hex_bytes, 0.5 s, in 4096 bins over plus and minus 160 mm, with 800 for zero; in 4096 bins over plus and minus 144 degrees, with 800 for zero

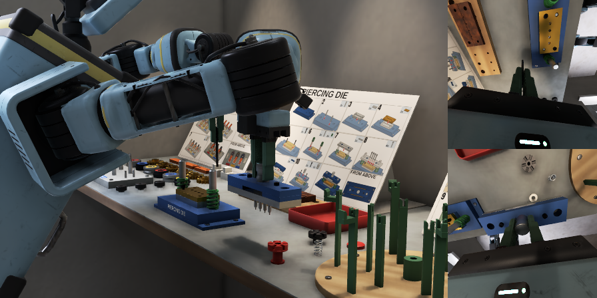R 73 241 1268, 1 100 0, 51 0 -86, 24. L -18 218 1591, 2 100 0, -99 2 -16, 4. Base. Camera 384, 0 15 99, 100 0 0

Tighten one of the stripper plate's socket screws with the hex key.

800800800800800800FF3A20BA18057F67FA8C1FEF800800800
